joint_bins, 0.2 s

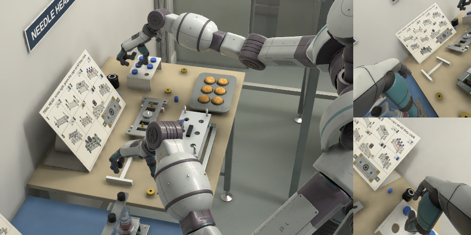R joints 56 42 -11 50 56 -63 -32, 831 -645 105, 4 0 -100, 98 18 4, 20, tips 24 30 133, 25 86 135, 9 55 92. L joints 54 33 -50 114 33 -85 41, 655 52 163, 0 0 -100, -96 27 0, 119, tips 22 14 152, 30 -130 153, 6 -130 155. Torso joints 554. Base. Camera 322 1166 1349, 14 -76 -64, -99 -15 -3

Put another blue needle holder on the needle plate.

126 125 129 120 129 135 121 44 128 128 128 128 128 128 128 128 128 128 128 128 128 128 128 128 255 128 128 128 128 128 128 128 128 128 128 128 128 128
